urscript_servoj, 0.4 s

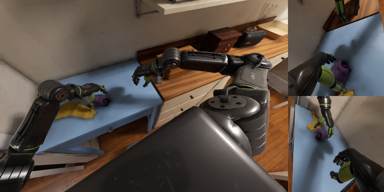R joints 47 77 -51 135 66 -53 21, 387 -207 226, 9 7 -99, 78 62 11, 28, tips 15 25 124, 21 69 126, 4 68 125, -12 69 122, -28 70 110. L joints 47 26 -49 110 52 -81 6, 450 27 178, 0 2 -100, -57 82 1, 93, tips 15 7 124, 21 -101 125, 4 -101 126, -13 -101 121, -28 -101 104. Torso joints 412. Base. Camera 80 -38 641, 46 -29 -84, -53 -85 0
servoj([0.8163, 1.3356, -0.8936, 2.3621, 1.1542, -0.9212, 0.3738]) # right
rq_move(180) # right
set_thumb([0.015, 0.025, 0.124]) # right
set_index([0.021, 0.069, 0.126]) # right
set_middle([0.004, 0.068, 0.125]) # right
set_ring([-0.012, 0.069, 0.122]) # right
set_little([-0.028, 0.070, 0.110]) # right
servoj([0.8128, 0.4553, -0.8481, 1.9264, 0.9121, -1.4111, 0.1005]) # left
rq_move(7) # left
set_thumb([0.015, 0.007, 0.124]) # left
set_index([0.021, -0.101, 0.125]) # left
set_middle([0.004, -0.101, 0.126]) # left
set_ring([-0.013, -0.101, 0.121]) # left
set_little([-0.028, -0.101, 0.104]) # left
set_torso([0.412])
set_base([0.000, 0.000, 0.0000])

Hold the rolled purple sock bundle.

rq_move(181) # right
set_thumb([0.015, 0.024, 0.124]) # right
set_index([0.021, 0.069, 0.125]) # right
set_little([-0.028, 0.071, 0.110]) # right
servoj([0.7616, 0.4630, -0.8702, 1.9050, 0.8730, -1.3489, 0.0748]) # left
set_index([0.021, -0.100, 0.125]) # left
set_little([-0.028, -0.100, 0.104]) # left
set_base([0.000, 0.000, 0.0001])
